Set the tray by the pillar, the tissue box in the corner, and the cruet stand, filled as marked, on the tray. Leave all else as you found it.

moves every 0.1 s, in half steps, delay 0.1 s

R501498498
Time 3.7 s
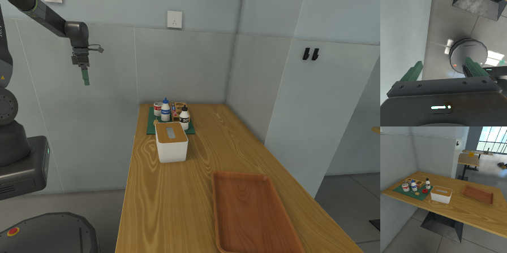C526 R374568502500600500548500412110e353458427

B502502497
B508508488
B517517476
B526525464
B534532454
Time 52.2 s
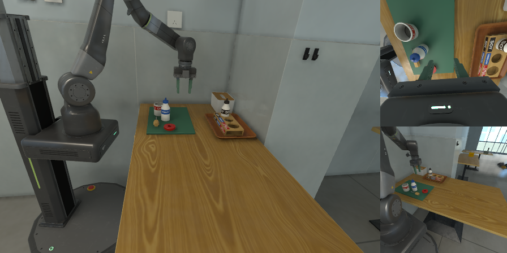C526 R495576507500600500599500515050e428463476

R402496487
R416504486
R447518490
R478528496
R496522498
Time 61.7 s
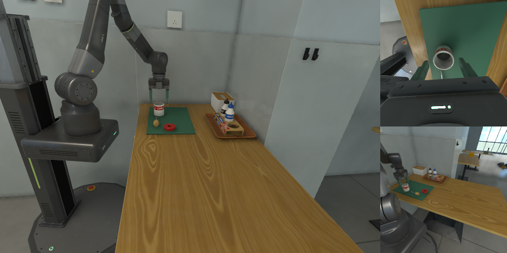C526 R463595521500600500599500515076e418463487

hold
R499514497
R499530497
R499538497
R500532496
R500518496
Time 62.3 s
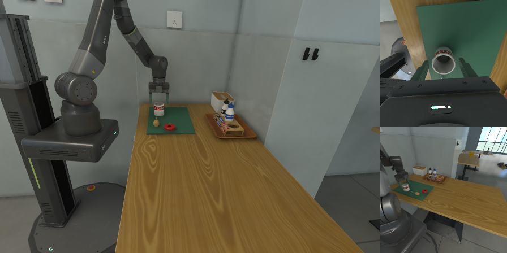C526 R463602521500600500599500515076e421466490

R499504497
hold
R498500499500500500460
R498500499500500500460
R500498500500500500460
R501498498500500500460
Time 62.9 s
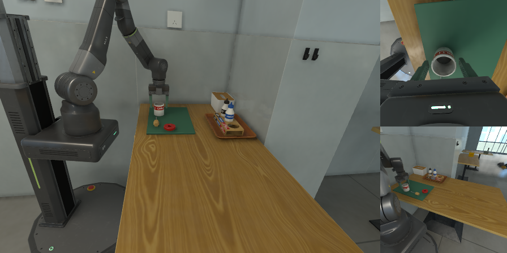C526 R463603521500600500599500515068e422467492

R499498497501500498490
R499498497501500498490
R498498499500500500490
hold
hold
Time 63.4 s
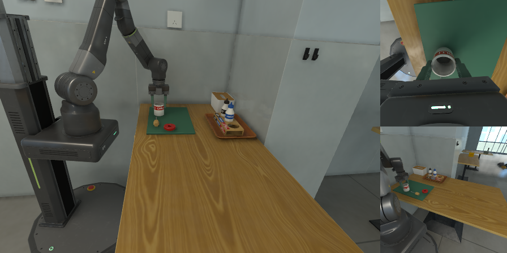C526 R463603521500600500599500515057e422467492

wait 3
R504480497
R512462493
R543462480
R573472468
R591476462
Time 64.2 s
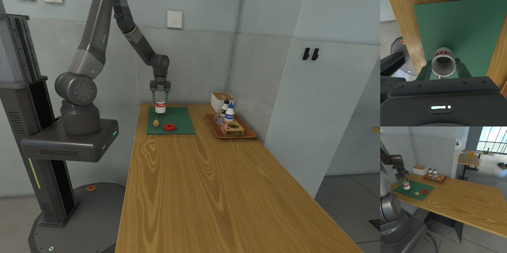C526 R467598519500600500599500515057e422465488

R599476459
R600478457
R600478457
R599476459
R601476460
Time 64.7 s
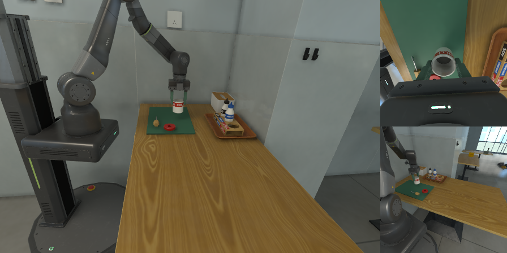C526 R494592509499600500599501515057e434468482

R599476459
R599476459
R599476459
R599476459
R599476459
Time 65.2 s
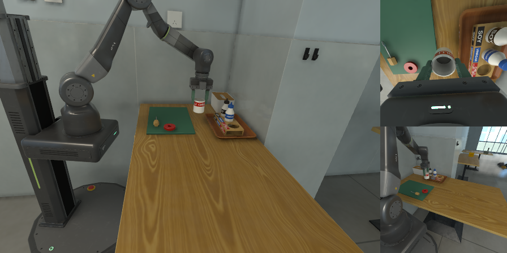C526 R521586498499600500599501515057e448474478

R598476458
R600478457
R599478459
R599484459
R591496462
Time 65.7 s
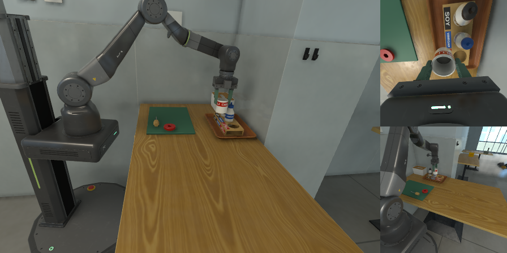C526 R549580487499600500599501515057e464486474

R564532473
R531562486
R509564495
R498546499
R497522501
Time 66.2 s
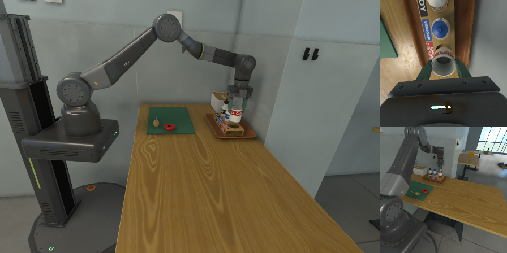C526 R564590481500600500599500515057e477500473

R498504499
hold
hold
R497510501
R497522501
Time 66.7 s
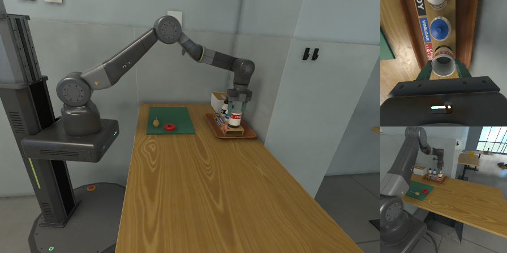C526 R564593481500600500599500515057e477501473

R497528501
R498528499
R496530498
R498528499
R498516499
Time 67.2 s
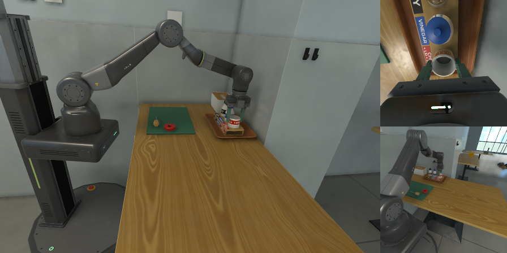C526 R563602481500600500599500515057e479504474

R498504499
hold
hold
R498500499500500500514
hold
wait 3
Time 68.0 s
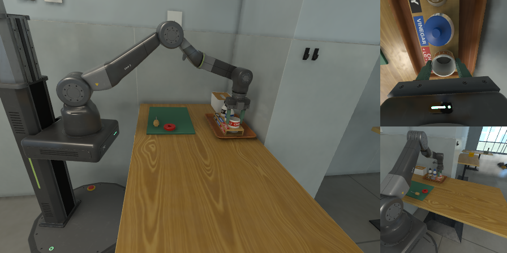C526 R563603481500600500599500515069e480506474

hold
R498488499
R498472499
R490454498500500500506
R473442496
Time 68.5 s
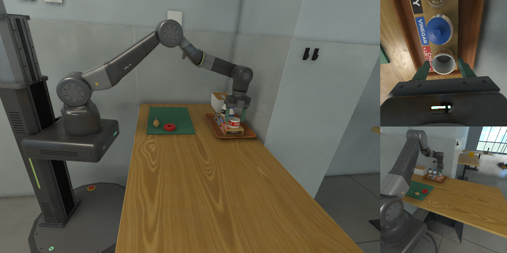C526 R563600481500600500599500515071e479504474

R449454496
R420486495
R402510496
R397518493
R397518493
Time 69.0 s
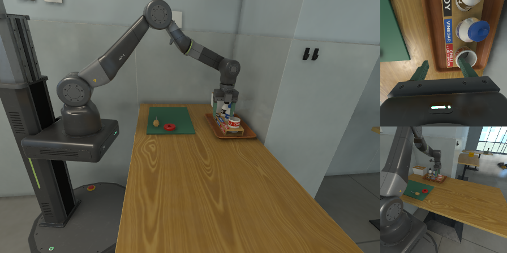C526 R545595480500600500599500515077e468489472

R397520493
R397520493
R399518494500500500500
R398518496
R398518496
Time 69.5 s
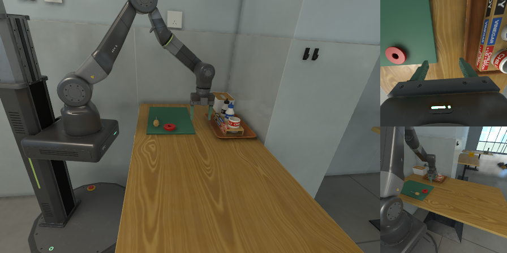C526 R518600479500600500599500515077e454476472

R397518493
R399520494
R405518495
R416516495
R432512494
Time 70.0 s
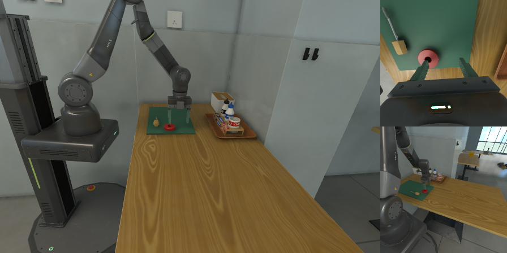C526 R491606477500600500599500515077e443469472

R451508496
R472504498
R487502498
R496500498
hold
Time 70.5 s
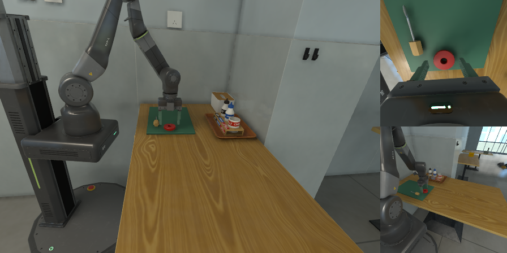C526 R482608477500600500599500515077e439467473

hold
hold
hold
R500500500
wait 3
R498508499
R497518496
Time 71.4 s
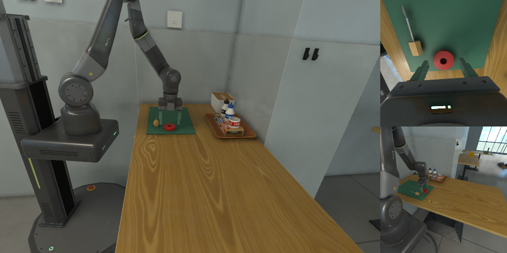C526 R482608477500600500599500515077e439467473

R499522497
R499518497
R499510497
hold
hold
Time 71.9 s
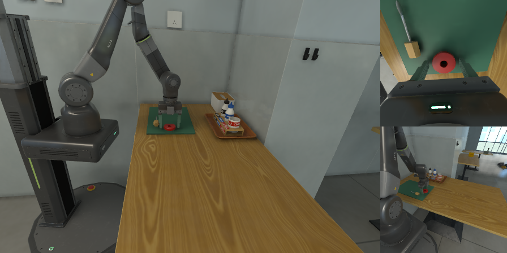C526 R482612476500600500599500515077e443470475

R498498499500500500460
R498498499500500500460
R500500500500500500460
hold
R498498499500500500460
R498498499501500498490
R498498499501500498490
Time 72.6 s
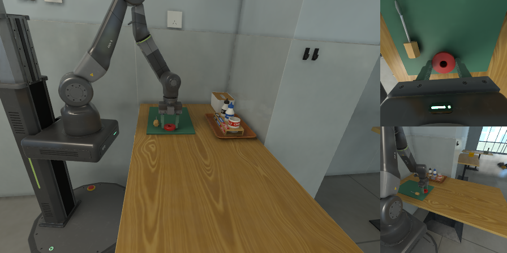C526 R482612476500600500599500515058e443470475

R498498499500500500490
hold
hold
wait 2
R503480499
R513462500
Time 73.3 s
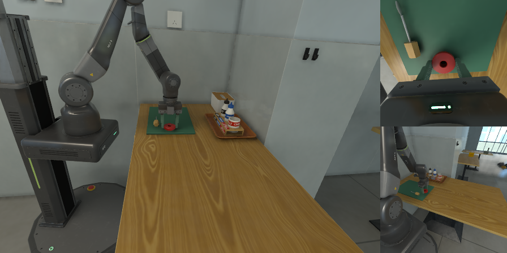C526 R482612476500600500599500515058e443470475

R544462501
R576470503
R598474504
R606472506
R608472505
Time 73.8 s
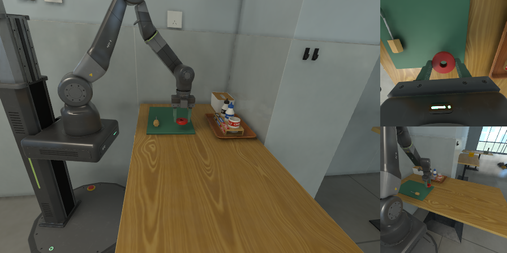C526 R500603478500600500599500515058e444470472

R607472504
R607472504
R608472505
R608472505
R606472506
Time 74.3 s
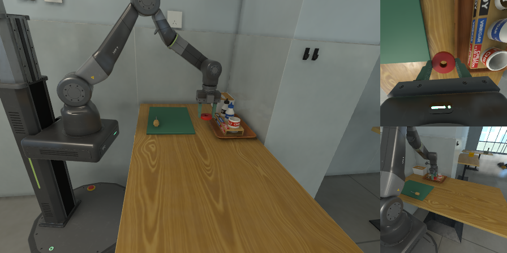C526 R530596479499600500599501515058e457478471

R607472504
R607474504
R599476505
R587482504
R555504502
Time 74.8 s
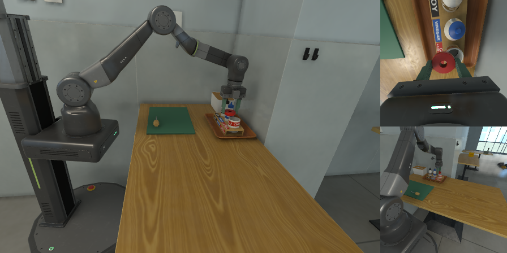C526 R558589481499600500599501515058e472494472

R523524502
R504520502
hold
hold
R498498499
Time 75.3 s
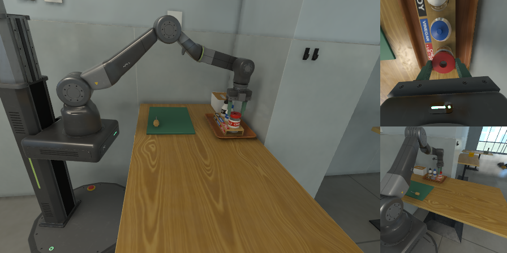C526 R563593481500600500599500515058e477501473

R498500499
R499508497
R499516497
R499520497
R498518499
R498510499
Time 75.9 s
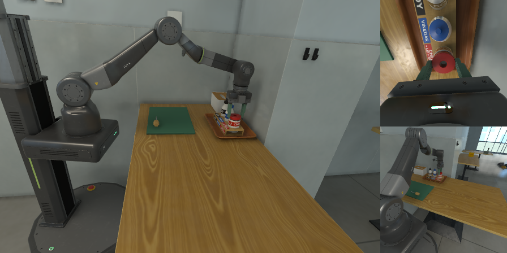C526 R564596481500600500599500515058e478502473

hold
hold
R498500499500500500514
hold
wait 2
R498498499
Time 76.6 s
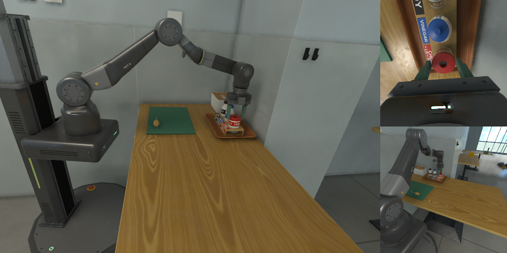C526 R564597481500600500599500515072e478503474

hold
R498494499
R498478499
R494464499503500499475
R469462501506500501500
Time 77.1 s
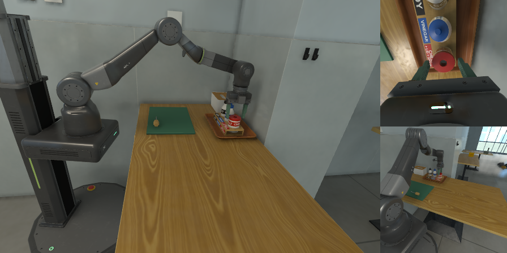C526 R564595481500600500599500515072e478503473

R439472502513500502500
R415490502517500501500
R400508501519500502500
R394516503520500505500
R394514505522500504500
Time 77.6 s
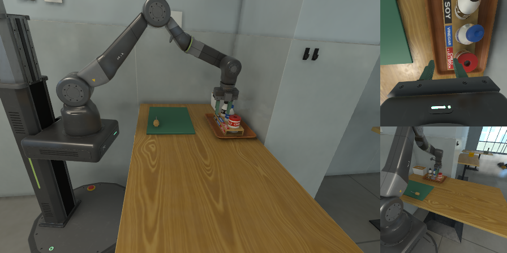C526 R544592482498599513599500515047e467487469

R392514504522500504500
R393514502521500503500
R394514503521500503500
R394514505521500503500
R394514505522500506500
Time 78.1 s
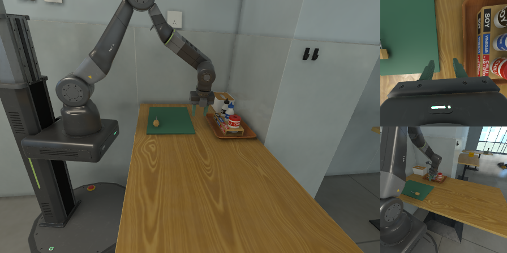C526 R515596483496594533599499515047e454475464

R394514503522500506500
R394514503521500503500
R394514505521500503500
R394514503521500503500
R396514504521498503500
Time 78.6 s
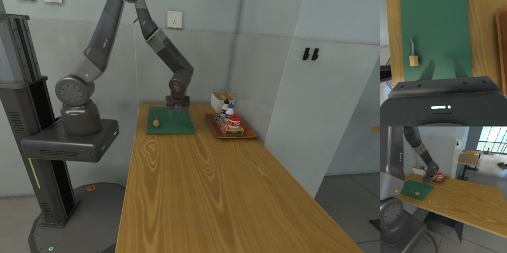C526 R487601484493586551599500514047e446468459

R407512504518498504500
R421510502516500503500
R440506500513500504500
R458504500508500502500
R479502501504500502500
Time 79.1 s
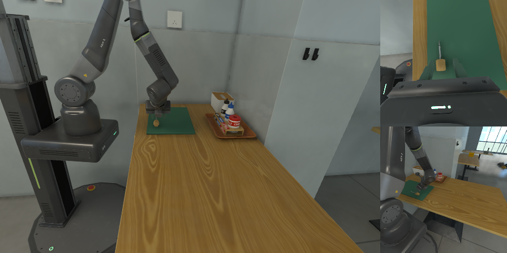C526 R466604485491577563599500514047e445468455

hold
hold
R498500499
R498502499
R498516499
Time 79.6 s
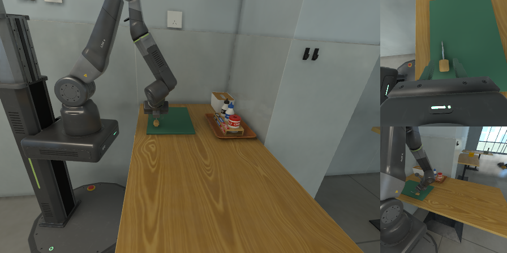C526 R464604485490577563599500514047e446468454

R498530499
R498536499
R498532499
R498520499
hold
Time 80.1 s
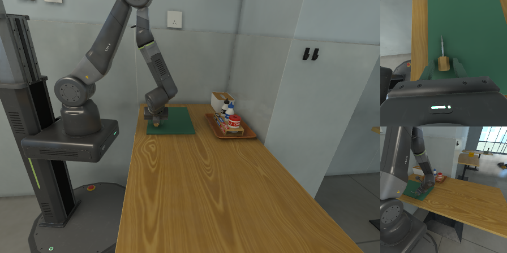C526 R464612485490577564599501514047e454473454

hold
R498498499500500500460
R498498499500500500460
R500498500501500498460
hold
R498500499500500500472
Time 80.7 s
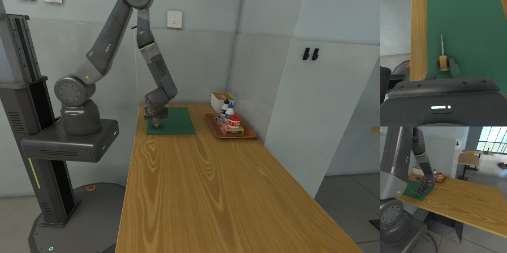C526 R464612485491576564599500515028e455474454

hold
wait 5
R502482501
R506464501498498499500
R525462499489492490500
R546470497481488484500
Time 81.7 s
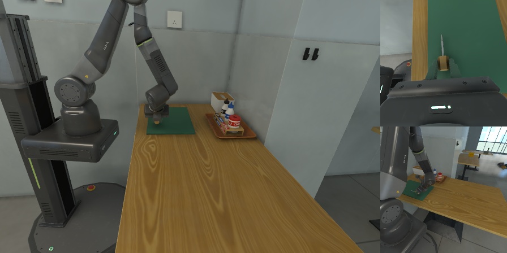C526 R466607485491578562599499516028e451471454

R560476495476486482500
R566476496475484479500
R569476495473482478500
R569474495473482478500
R571474496474484476500
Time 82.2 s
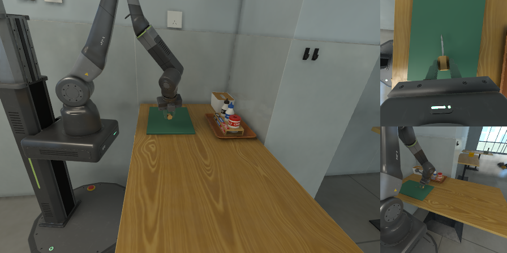C526 R483601484498591542594487532028e440465460

R571474496474484476500
R571472496475484479500
R571472494475484479500
R571472494473482478500
R571472496474482476500
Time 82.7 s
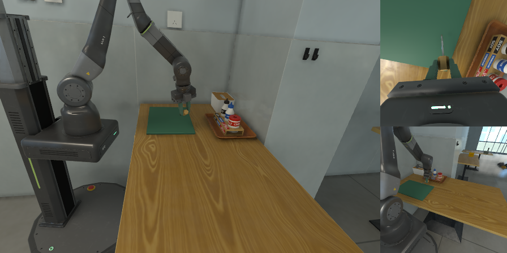C526 R503593483512597519584479551028e437464465

R571472496474484476500
R570472493473484478500
R571470494473482478500
R571470496473482478500
R571470496475484477500
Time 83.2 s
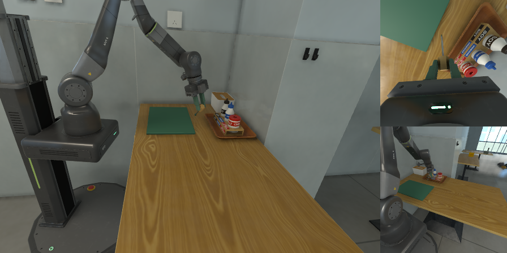C526 R522586482530595498569479569028e439466470

R571470496475484477500
R571468496473482478500
R572466497473482478500
R572466497474484476500
R571466496474484476500
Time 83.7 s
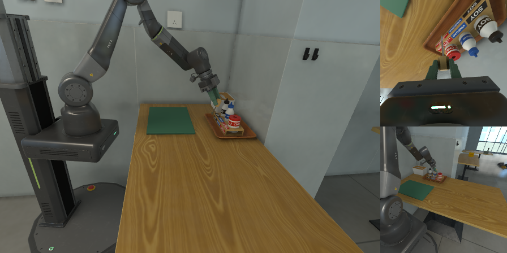C526 R542578481550585482554486583028e444470473

R570466498474482476500
R570466498475482479500
R563470497476484480500
R555478497478486481500
R534500498486490487500
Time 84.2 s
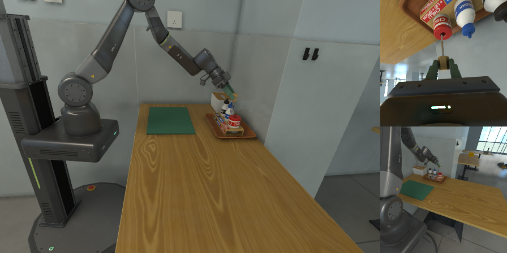C526 R561570481568568473539498592028e451475474

R514520498
R501520498
R498506499
hold
hold
hold
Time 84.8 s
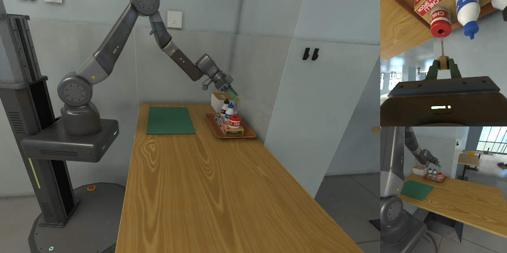C526 R564573481572564473536500593028e455478474

R501512498
R502526496
R502534496
R499536497
R496546498
R496556498
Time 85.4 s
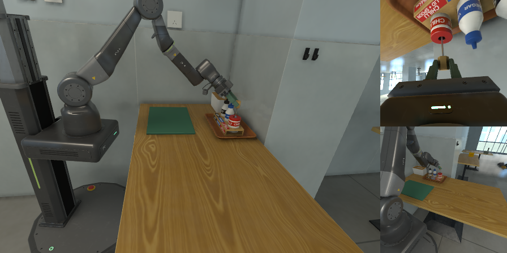C526 R565580481572564473536500593028e459481475

R498552499
R498542499
R496522498
hold
R498500499
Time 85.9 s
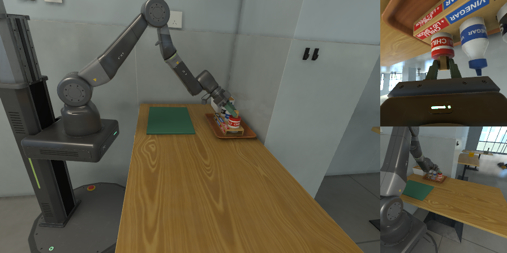C526 R565592481572564473536500593028e465487475

hold
R498500499500500500516
hold
hold
hold
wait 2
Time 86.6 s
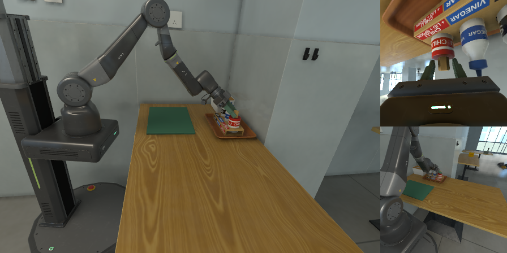C526 R565592481572564473536500593044e465487475

R498494499
R490482502
R481466507
R468448511
R456436512500500500540
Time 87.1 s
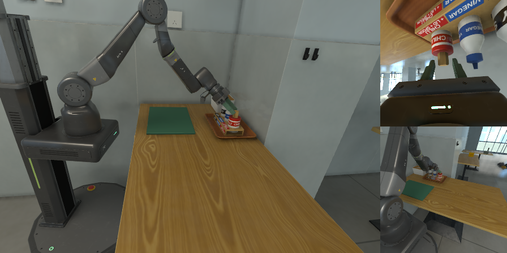C526 R562587482572564473536500593044e463485475

R445426518500500500540
R437426521500500500540
R436434523500500500540
R441446521500500500540
R455462516500502500534
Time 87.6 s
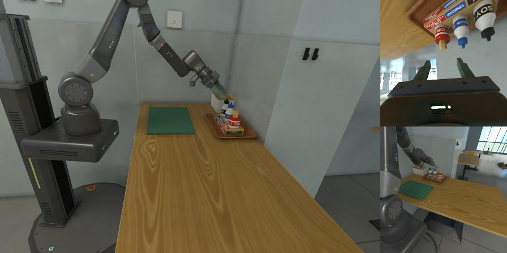C526 R547569488572564473535500594077e445472475

R469474510
R482486505
hold
hold
hold
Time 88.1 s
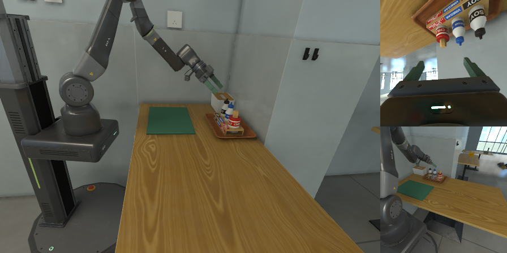C526 R541564490572564472536500593101e438467475

R499498497
hold
hold
hold
hold
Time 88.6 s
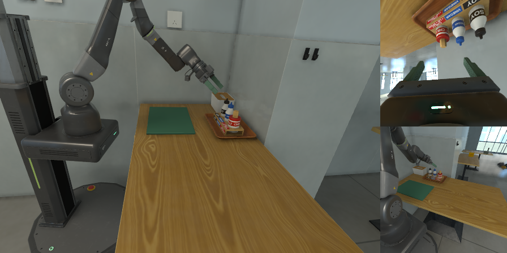C526 R541564490572564472536500593101e438467475

hold
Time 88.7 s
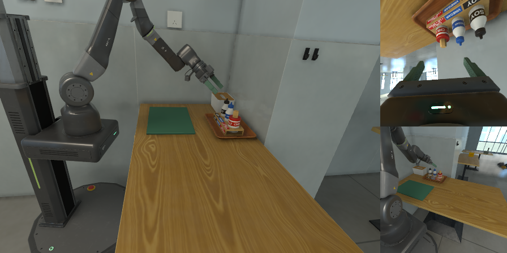C526 R541564490572564472536500593101e438467475

hold
hold
hold
hold
hold
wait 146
done
